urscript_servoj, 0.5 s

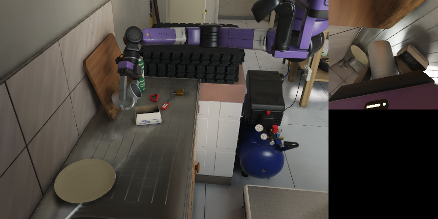R joints 36 82 -80 63 -66 80 -136, 959 73 936, -2 63 -77, -36 -73 -58, 70. Torso joints 348. Camera 652 1093 1550, 13 -83 -54, -99 -14 -2
servoj([0.6358, 1.4287, -1.3950, 1.0997, -1.1559, 1.3881, -2.3669])
rq_move(93)
set_torso([0.348])

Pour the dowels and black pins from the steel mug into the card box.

servoj([0.6470, 1.3942, -1.3973, 1.0418, -1.1826, 1.3666, -2.4724])
rq_move(116)
